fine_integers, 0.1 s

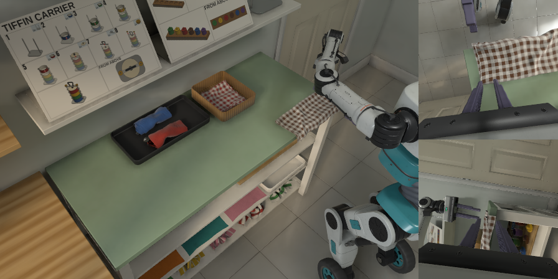R 427 -1 781, 94 34 0, 0 0 -100, 43. L 588 79 834, -2 5 -100, -34 94 5, 31. Base. Camera -494 1046 1942, 63 -24 -74, -35 -94 0
42686,-129,78107,-13556,9530,-9502,4324,58825,7931,83420,5451,-30841,-805,3116,0,0,0

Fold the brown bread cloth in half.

43111,540,78030,-13665,10149,-9859,5324,58831,7936,83400,5443,-30848,-804,3116,-6,1,1
